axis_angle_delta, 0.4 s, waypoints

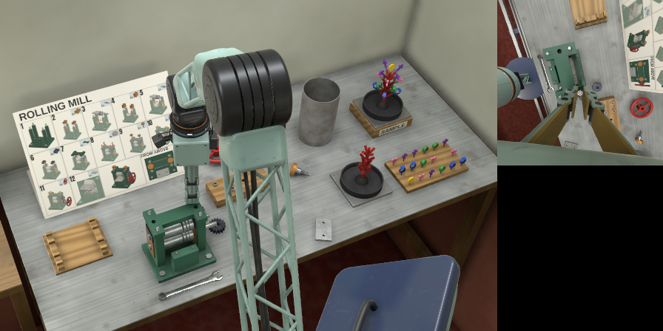R -80 -622 182, 0 0 -100, -39 -92 0, 12. Base. Camera 411 469 1611, -34 -58 -74, -88 47 4

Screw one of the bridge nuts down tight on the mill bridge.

position: 0.0 -0.1 0.1; rotation: 0.00 -0.01 -1.00 37.9; gripper: 0.7
base: 0.0 0.0 0.0
